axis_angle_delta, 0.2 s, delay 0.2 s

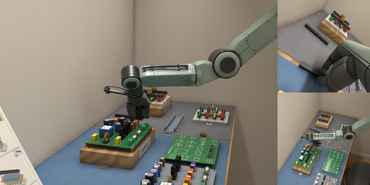R 696 105 869, 0 -4 -100, 2 -100 4, 0, tips 19 41 148, 22 68 149, 8 53 81, -13 49 72. Base. Camera 249 1483 1320, 30 -93 -21, -95 -31 2

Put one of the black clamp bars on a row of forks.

position: 0.0 -0.5 2.5; rotation: -0.97 0.26 0.00 0.1; gripper: 0.0; thumb: 0.1 1.1 -0.3; index: 0.1 -1.0 -0.4; middle: 0.0 0.0 -0.4; ring: 0.0 0.1 -0.3
base: 0.0 0.0 0.0
